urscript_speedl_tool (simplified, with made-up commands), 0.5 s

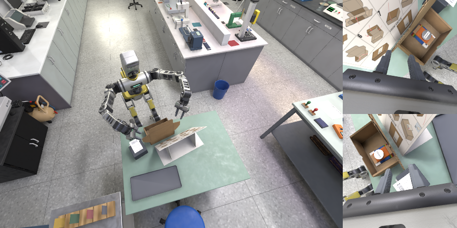R -248 1006 472, 49 87 7, 14 0 -99, 39. L 50 1009 648, -28 87 -41, -83 0 56, 40. Base. Camera 1241, -1 83 55, 100 1 0

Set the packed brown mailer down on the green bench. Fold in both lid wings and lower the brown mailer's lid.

right: speedl(in_tool([0.000, 0.000, 0.000, 0.00, 0.00, 0.00]), a=5)
right: rq_move(164)
left: speedl(in_tool([0.012, -0.022, -0.001, -0.11, 0.02, 0.19]), a=5)
left: rq_move(162)
set_base([0.000, 0.000, 0.000])
